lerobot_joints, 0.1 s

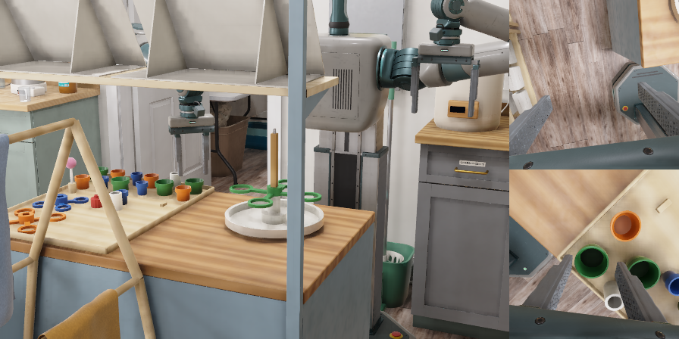R joints 113 59 -124 130 -90 72 29, 458 -311 75, 0 0 -100, 62 -78 0, 64. L joints 123 72 -93 122 -66 108 -127, 427 400 304, 0 0 -100, 0 -100 0, 128. Torso joints 725. Base. Camera 2226 708 618, -88 -41 -26, -42 91 0
{"right_j1.pos": 112.9, "right_j2.pos": 59.4, "right_j3.pos": -123.6, "right_j4.pos": 129.8, "right_j5.pos": -89.7, "right_j6.pos": 72.0, "right_j7.pos": 28.5, "right_grip.pos": 50, "left_j1.pos": 122.8, "left_j2.pos": 71.7, "left_j3.pos": -93.4, "left_j4.pos": 121.5, "left_j5.pos": -66.1, "left_j6.pos": 107.7, "left_j7.pos": -126.6, "left_grip.pos": 100, "t1.pos": 725.2, "forward.pos": 0.0, "left.pos": 0.0, "turn_left.pos": 0.0}

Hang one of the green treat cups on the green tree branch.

{"right_j1.pos": 112.5, "right_j2.pos": 59.4, "right_j3.pos": -123.8, "right_j4.pos": 130.0, "right_j5.pos": -90.3, "right_j6.pos": 71.7, "right_j7.pos": 28.9, "right_grip.pos": 50, "left_j1.pos": 122.8, "left_j2.pos": 71.7, "left_j3.pos": -93.4, "left_j4.pos": 121.5, "left_j5.pos": -66.1, "left_j6.pos": 107.7, "left_j7.pos": -126.6, "left_grip.pos": 100, "t1.pos": 725.1, "forward.pos": 0.1, "left.pos": 0.0, "turn_left.pos": 0.0}
